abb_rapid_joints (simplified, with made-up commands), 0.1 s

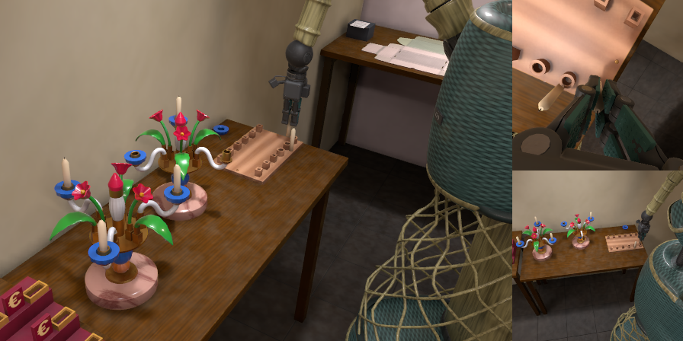R joints 142 25 -6 128 -60 -17 56, 544 -365 84, 1 0 -100, -31 -95 -1, 7. Torso joints 663. Base. Camera 726 1263 885, -4 -85 -53, -100 0 8
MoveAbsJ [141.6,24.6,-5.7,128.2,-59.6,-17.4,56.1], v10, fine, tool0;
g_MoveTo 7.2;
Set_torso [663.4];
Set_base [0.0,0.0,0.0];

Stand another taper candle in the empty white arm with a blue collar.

MoveAbsJ [145.7,26.4,-4.1,128.4,-56.7,-22.6,53.5], v200, fine, tool0;
g_MoveTo 0.0;
